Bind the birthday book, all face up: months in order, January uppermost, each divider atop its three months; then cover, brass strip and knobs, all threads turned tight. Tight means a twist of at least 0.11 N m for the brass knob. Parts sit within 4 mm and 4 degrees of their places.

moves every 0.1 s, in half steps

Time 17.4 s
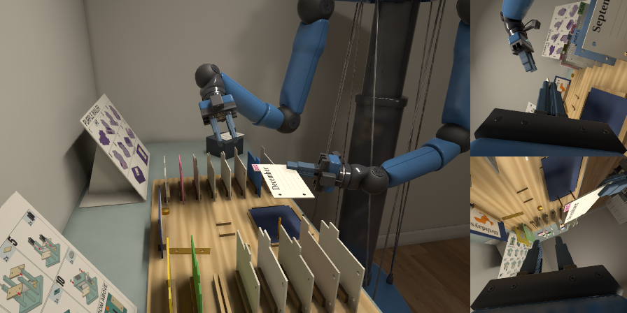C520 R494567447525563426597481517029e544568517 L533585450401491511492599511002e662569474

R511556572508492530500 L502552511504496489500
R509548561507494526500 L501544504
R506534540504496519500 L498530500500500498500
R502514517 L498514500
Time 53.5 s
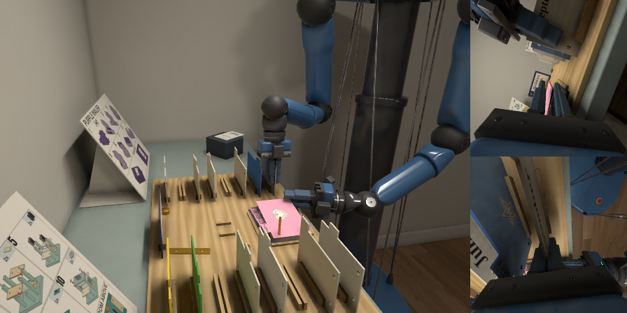C520 R529608475503599488598500521007e576566543 L533610454400496509497599513016e656570471

L502498539
L508492537
R500496500 L519484527500502502500
R502482492 L532480503497504505500
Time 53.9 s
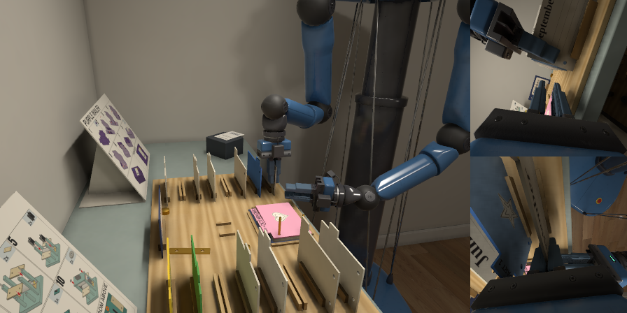C520 R529607475503599487598500521007e576566543 L537607461401495510497599512016e661570472

R504468480 L542478476492504509500
R512458466497502497500 L545482450489506512500
R521454451493506492500 L545488434486510515500
R532458435487508485500 L544492428484510517500
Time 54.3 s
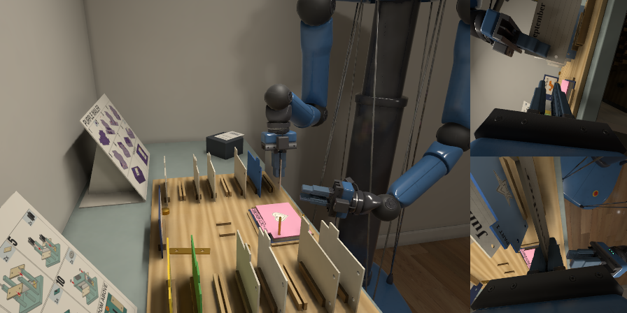C520 R532598466506598484598497518007e571568539 L547604450402487516487599504016e663569475

R542464421482512480500 L545492426484510517500
R547468414478514477500 L544490428484510517500
R548466412477514475500 L542488427484510517500
R540464410477512473500 L535482434484510519500
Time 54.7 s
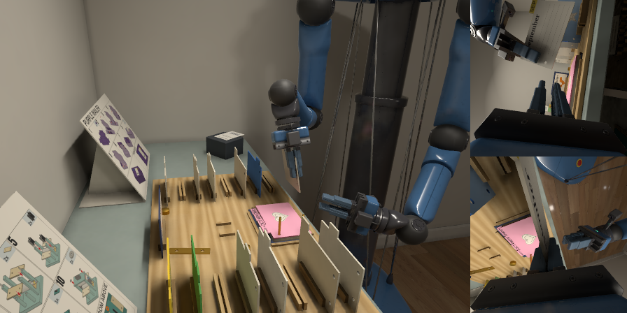C520 R542591448520592467598482510007e565569532 L556602434406477526475596493016e654570471

R530462408482508471500 L525474440484512519500
R516456407486502468500 L514464446481512521500
R502450406489496465500 L507456450481512521500
R491448408492492463500 L501454455481512521500
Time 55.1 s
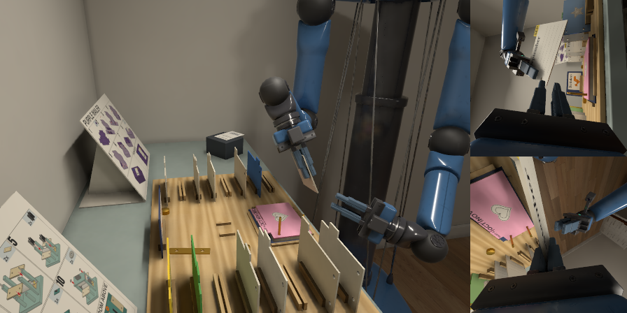C520 R545581427541581459591460512007e557569517 L559594422413468538459590483016e646569458

R489446410493492464500 L501452457481512521500
R489444410493492466500 L503452458481512521500
R491446410493492466500 L502454462481512521500
R491446410493492466500 L496460472484510517500
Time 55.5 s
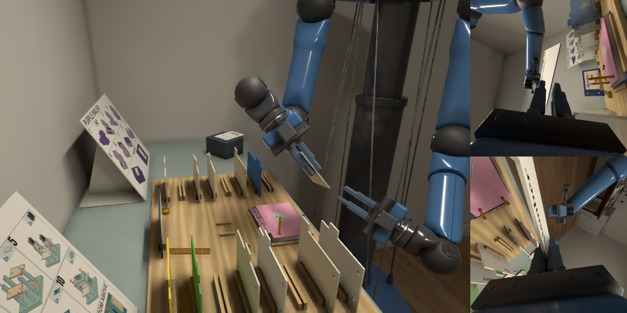C520 R543569407564565459576438520007e544564496 L560584414423461550444579476016e639565445

R488444412495492466500 L487466485489508512500
R490450424494494470500 L476472505494504507500
R493460439495496476500 L467474520
R497478467497498487500 L463476529
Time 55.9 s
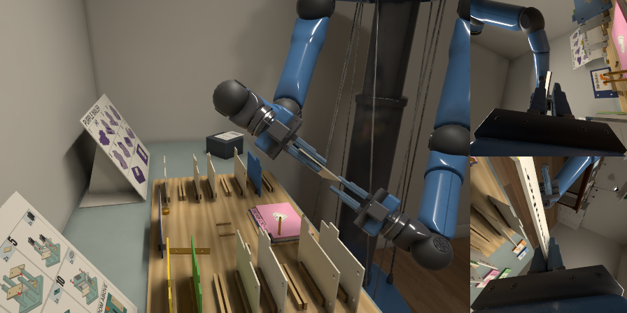C520 R540559391578549461560425526007e535555481 L554578415426460554440576474016e636563442

R500492492 L465480529
L470482524
L475484519
L485492511
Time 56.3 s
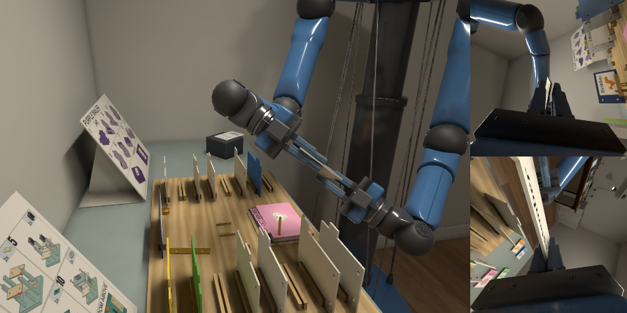C520 R540559391578548461560424526007e534554480 L547574420426460554440576474016e635564446

hold
hold
L500500500
L500500500500500500484
hold
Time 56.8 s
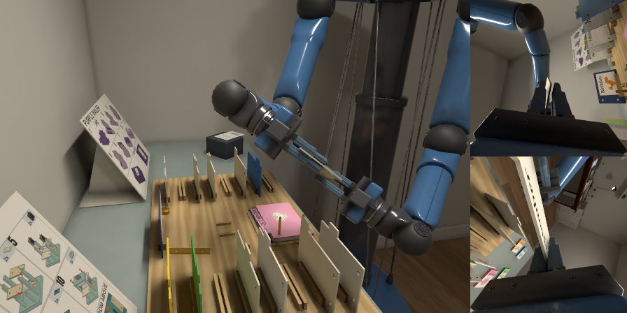C520 R541559391578549461560425526007e534554480 L547574420426460554440576474016e635564446

hold
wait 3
R500500500500500500521
hold
hold
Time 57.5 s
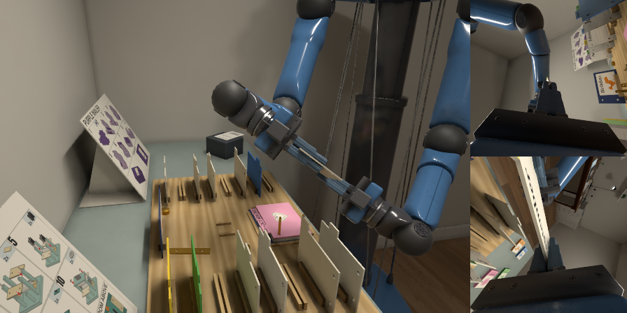C520 R540559391578548461560424526007e534554480 L547574420426460554440576474002e635564446

hold
hold
hold
R492492500 L509504498
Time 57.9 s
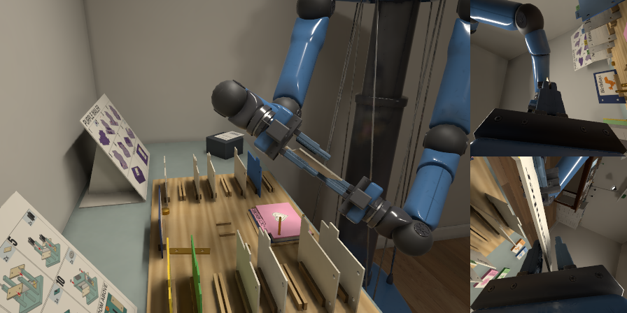C520 R540559391578549461560424526028e534554480 L547574420426460554440576474002e635564446

R476478497 L524516495
R459470493500500502500 L529524498503498497500
R445472490497500505500 L519524506508494491500
R431488489495502513500 L501520523514492485500
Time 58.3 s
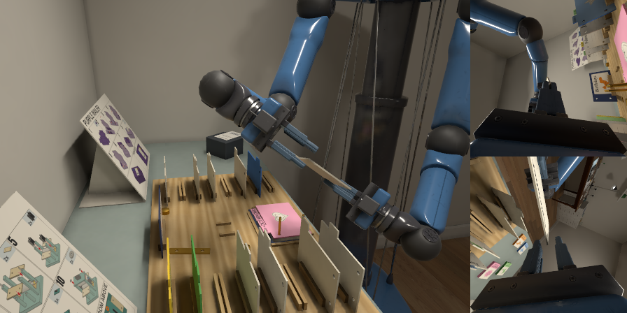C520 R532554390577550460561426527028e529550476 L552579420423461551443579475002e638565448

R416510492493502521500 L483516539519488479500
R405528494490504528500 L471512547521486478500
R401538493489506532500 L469510549524484476500
R399542493489504532500 L469510547524484476500
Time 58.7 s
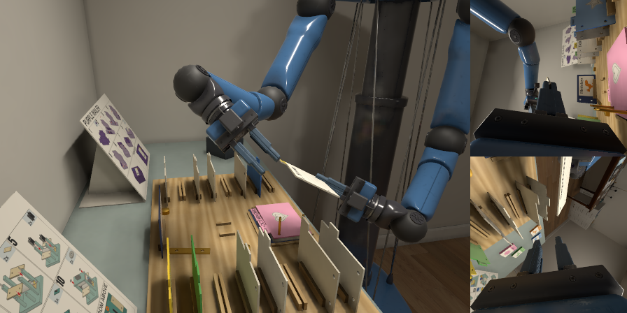C520 R512559388565561455575441529028e522545475 L546582429413468537460590484002e647569462

R400540491488504534500 L471512547522486476500
R406540492488506534500 L471514547522486476500
R418538492488508534500 L471514547524484476500
R455534492487510534500 L471512549524486476500
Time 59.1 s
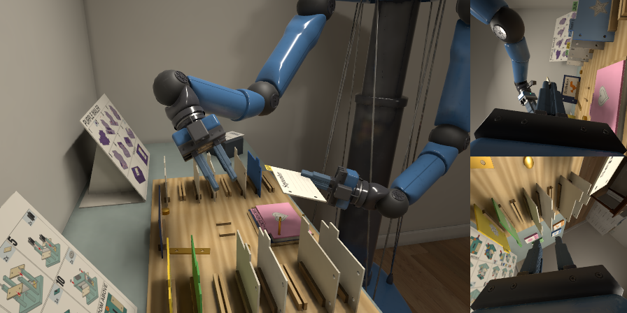C520 R491568386547570447588464531028e516542475 L540585440405480522479598497002e656570472

R506528493487510532500 L473512549522486476500
R551526493485512530500 L478518544519486478500
R580524489482514527500 L484528535516490481500
R585524488481512522500 L489536524511494488500
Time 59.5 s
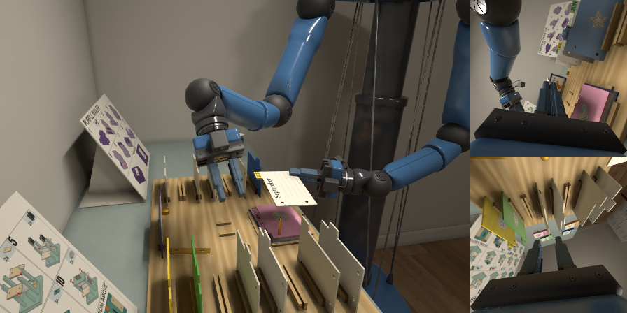C520 R499574384526572436596488525028e530555483 L535590449401494511495599510002e663569474

R572522489482510519500 L494538511505496495500
R549516492487506514500 L495530503
R521508496 L498514502
hold
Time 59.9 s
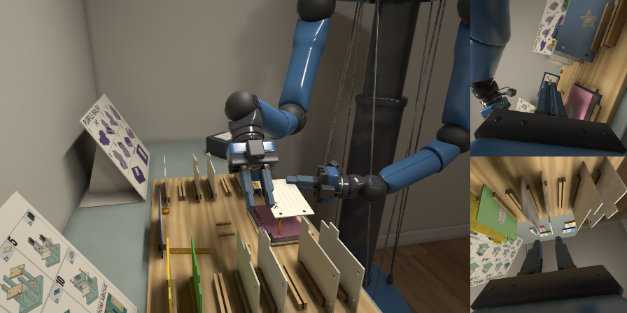C520 R510578382515568428598501521028e540561490 L534596451400496509497599513002e662569474

L500500500
hold
R516500503 L500502500
R543500509 L500506502
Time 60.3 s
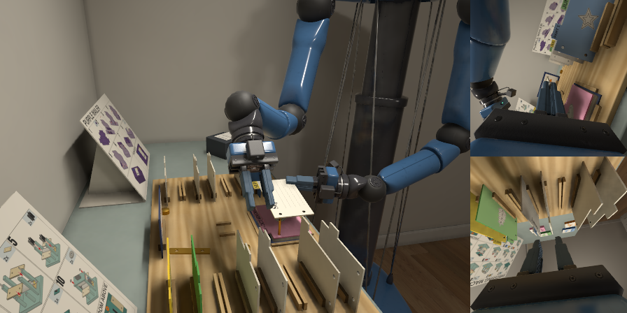C520 R511578383515568428598500521028e541561491 L534596451400496509497599513002e661569474

R570500515 L502508502
R590498519 L502508502
R598498521 L500508500
R600500522 L500508500
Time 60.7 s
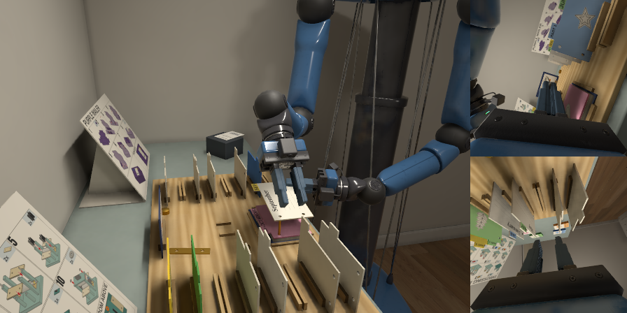C520 R532578387515568428598500521028e552566500 L534598451400496509497599513002e660570473

R592500520 L500506500
R578500517
R553500511
R523500505
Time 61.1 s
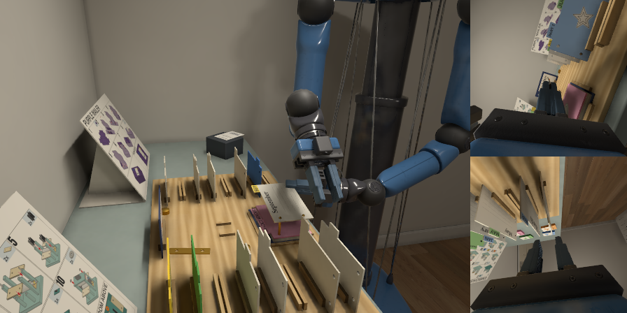C520 R546578390515568428598500521028e555568504 L534599451400496509497599513002e660570473

L500500500
hold
hold
R500518500 L500502500
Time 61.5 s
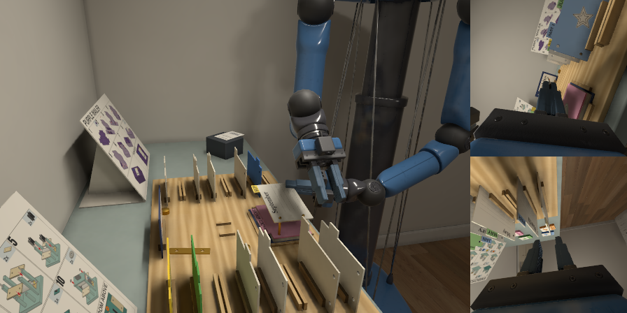C520 R547578390515568428598500521028e556568505 L534599451400496509497599513002e660570473

R500540500 L500504500
R500554500 L500510500
R498558502 L500516500
R498556502 L500530500
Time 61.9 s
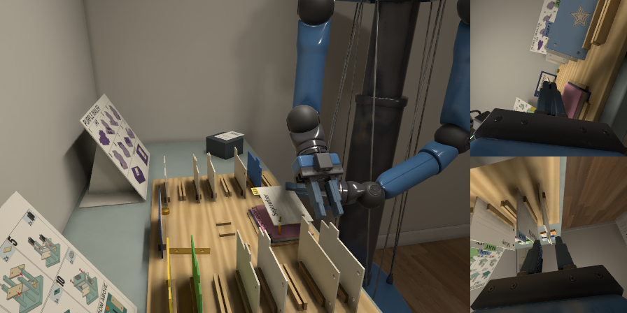C520 R547589390516568428598500521028e556568508 L534601451400496509497599513002e659570473

R500548500 L500540500
R500536500 L500536500
R500526502 L500524500
R500514502
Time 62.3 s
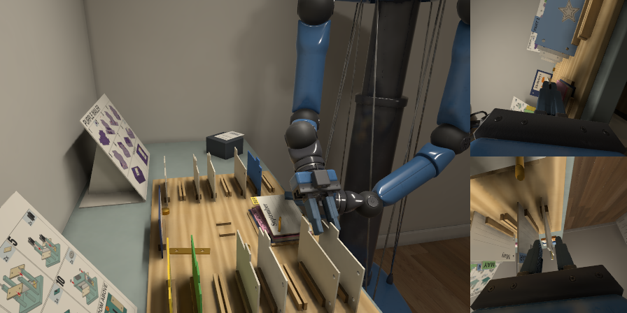C520 R547598390516568428598500521028e557569509 L534609451400496509497599513002e656570471

L500504502
hold
hold
R500500500500500500472 L502498500500500500514
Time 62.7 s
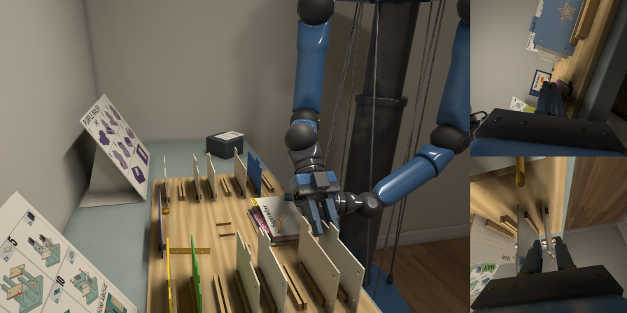C520 R547598390516568428598500521028e557569509 L534609451400496509497599513002e656570471

hold
L500500500
hold
R500498500
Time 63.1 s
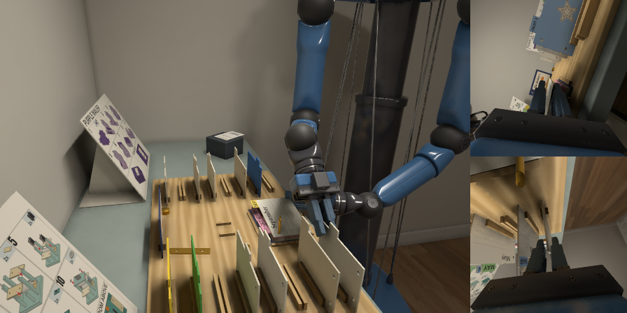C520 R547598390516568428598500521009e557569509 L534609451400496509497599513016e655570471

hold
hold
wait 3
R500482500 L499500512
R500462502 L498500526
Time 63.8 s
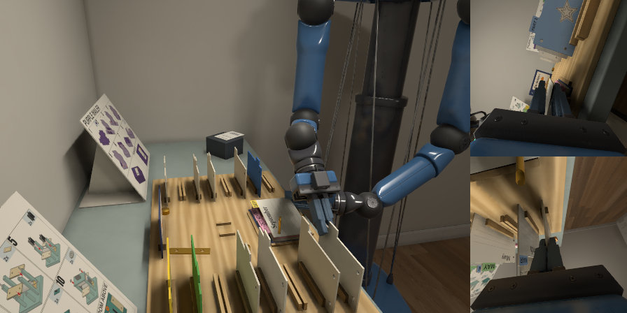C520 R547596390515568428598500521006e557569509 L533609452400496509497599513016e656570471

R500448508499502494500 L500498537
R496442518499502485500 L501496541
R487438534499504477500 L508490537
R474438546500504469500 L519478527500502502500
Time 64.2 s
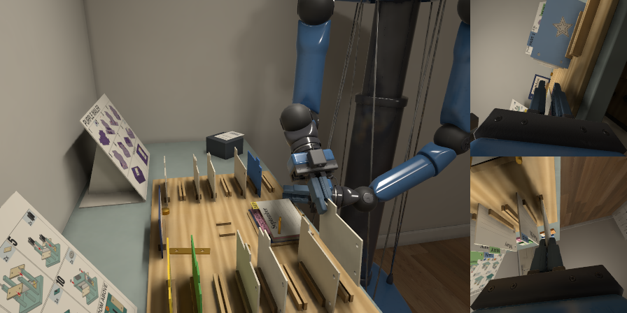C520 R545584394521565427598490519006e556569510 L534608460400496509497599513016e659570472

R464436552499504467500 L527460510496504507500
R456434554497504465500 L529442490493504513500
R453434555499504465500 L526430473490506518500
R453432555499504465500 L522424466487508524500
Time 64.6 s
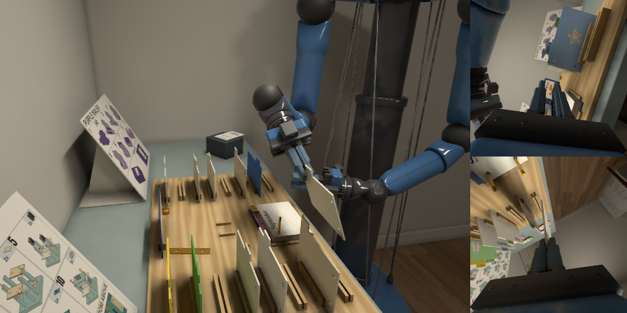C520 R535568408536557426591463516006e553569512 L541594458402486513486599507016e666569475

R452432553499506465500 L519422461486508526500
R450432553497506465500 L513422460486510526500
R451430555497504465500 L501422459486510526500
R451432555500504463500 L489424457486508526500
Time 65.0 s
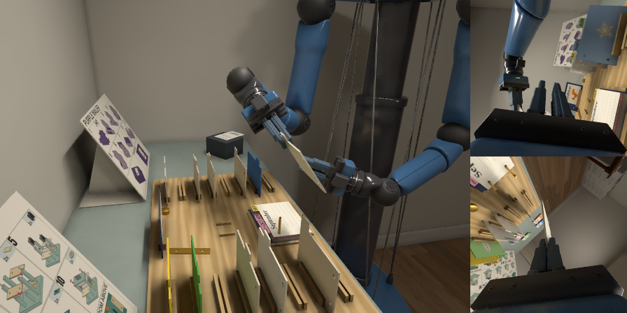C520 R526555419545546424581443513006e548568512 L543579450407471522470595499016e662569475

R449432555500504463500 L481426455488508526500
R450432553497504465500 L475428454489508524500
R455438548499504469500 L473428455489508524500
R465450538499504475500 L474428458487506524500
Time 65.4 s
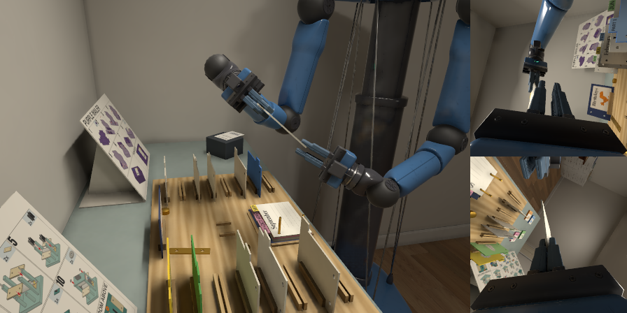C520 R515540430553533422564424511006e540567511 L538563440415456531452588493016e650570468

R481472521499502485500 L473434464489506520500
L471442473492506517500
L467454491494504511500
R500500500 L466464505
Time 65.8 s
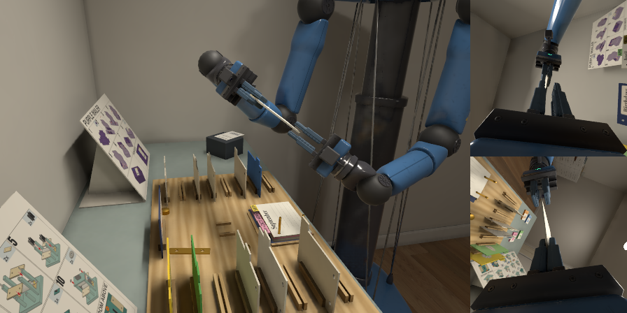C520 R513537433554529421559420511006e538566511 L531551434423449537441580489016e640568460

L469474512500500502500
L474480515
L486490509
hold
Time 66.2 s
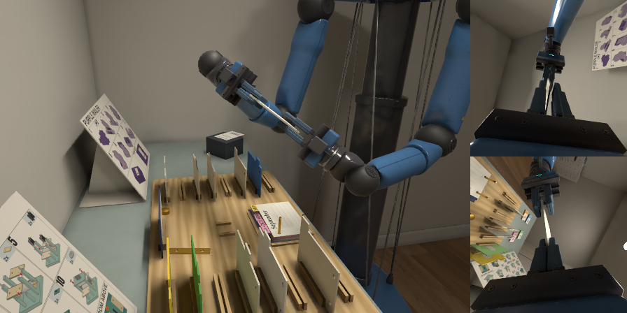C520 R513537433554529421559420511006e538566511 L526546437423448538441580489016e637567459

hold
L500500500
hold
L500500500500500500484
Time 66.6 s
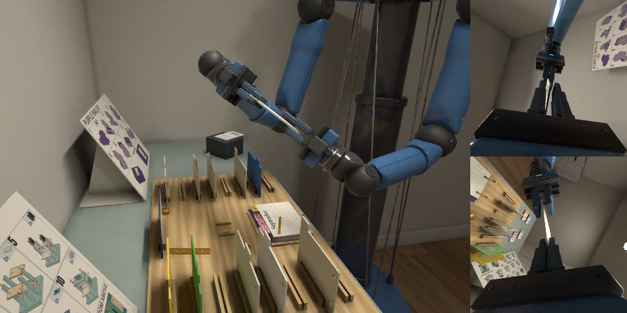C520 R513537433554529421559420511006e538566511 L525546437423448537441580489016e637567459

hold
hold
hold
hold
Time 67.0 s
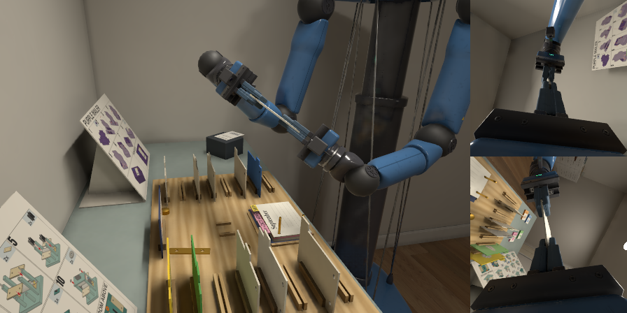C520 R513537433554529421559420511006e538566511 L526547436423448537441580489002e636567459

hold
hold
hold
R500500500500500500522
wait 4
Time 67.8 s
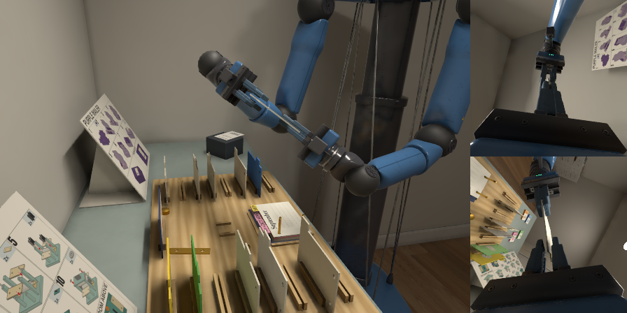C520 R513537433554529421559420511024e538566511 L526546436423448537441580489002e637567459

hold
R491494502 L508504500
R476484507 L523516499
R463488512499500504500 L531528500501498496500
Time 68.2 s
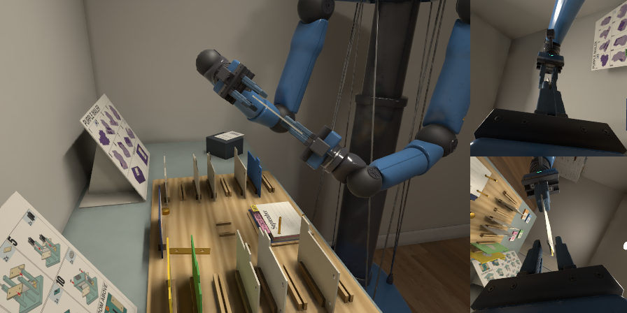C520 R509535434554529421560420511028e534565510 L529549436423448537441580489002e640568460

R453508510499498512500 L532538505504496493500
R449538507502498521500 L525546509509496486500
R452564506502498529500 L511550517512494480500
R452582504501498535500 L502552521513492476500
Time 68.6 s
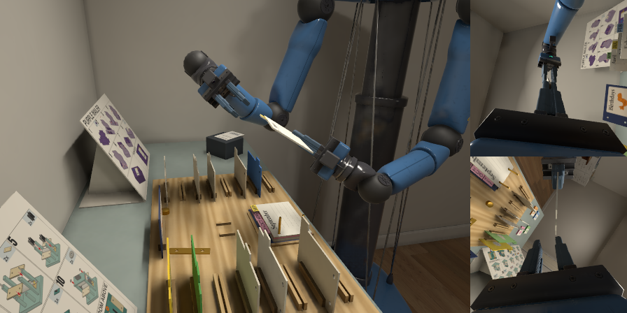C520 R500543435550537422570430512028e531564510 L533558438417455532450586492002e646569465

R453588502501498535500 L501554523514490474500
R456580507501498535500 L501554525514490472500
R457568517503498535500 L501554525514492472500
R459556528503496535500 L501556523514492474500
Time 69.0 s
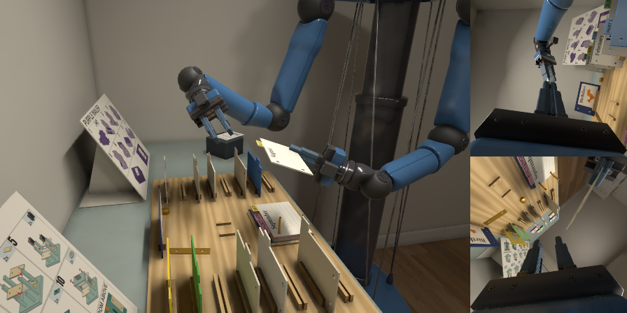C520 R490561437541550423586450513028e532565512 L533570443407470521469595500002e654570471

R462544535505494536500 L501556523514490474500
R465538539505494536500 L501556525514490474500
R464536543505494534500 L503556525514492474500
R464534543505494534500 L504556521511494476500
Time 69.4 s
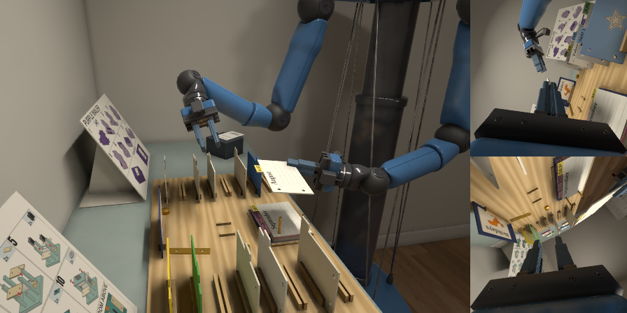C520 R481570446529561427595474517028e533565514 L533583449402487512488599509002e661569474

R464534543505494534500 L503554515508494481500
R467532538505494532500 L500552508504496489500
R470526533504496528500 L499544504
R481518522504498519500 L500530500500500498500
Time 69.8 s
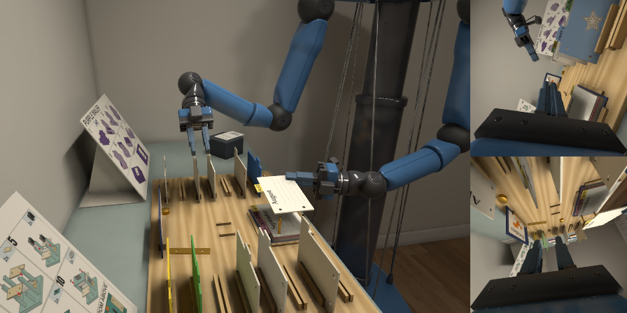C520 R474577454517569430598497520028e535566516 L533594451400496509497599512002e662569474

R492508510
hold
hold
hold
hold
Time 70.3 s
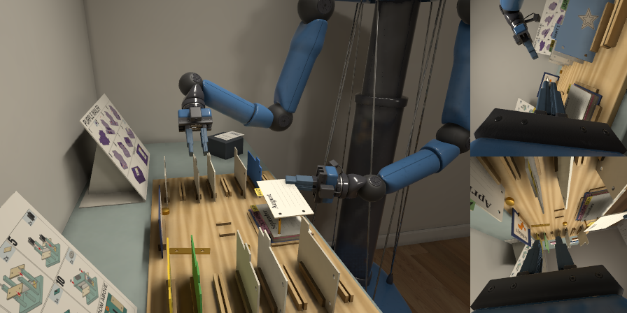C520 R473578456515570431598500521028e536566517 L533596451400497509498599513002e661569474

R497518514 L500504502
R494536527 L502508502
R492550539 L502508502
R491554543500500502500 L500510502
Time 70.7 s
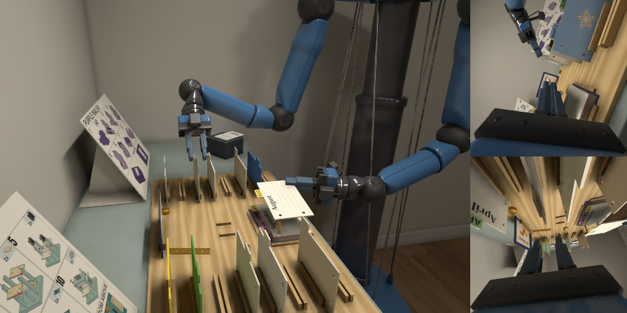C520 R472585461515570431598500521028e537567519 L534597451400497509498599513002e661569473

R492554537 L500510500
R494552527500500500500 L500506500
R496542518 L500504500
R498530510
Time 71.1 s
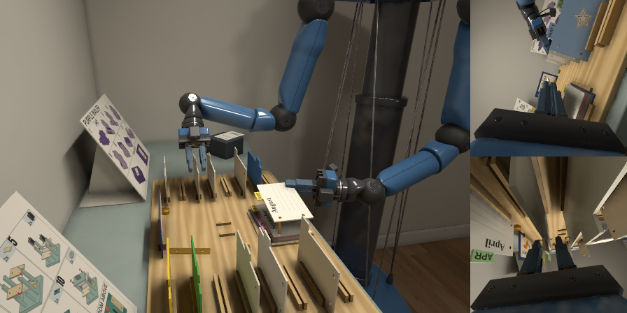C520 R470596467515570430598500521028e540567520 L533599451400497509498599513002e660570473

R499516504
hold
hold
hold
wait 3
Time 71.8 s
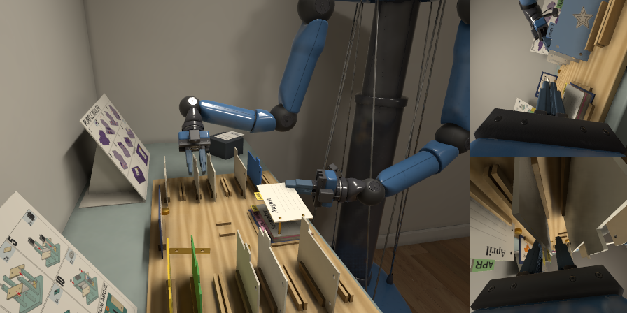C520 R470598468515570430598500521028e540567521 L533599451400497509498599513002e660570473

hold
R500498500500500500472 L500502500
L500504500
L500510500
L500516500
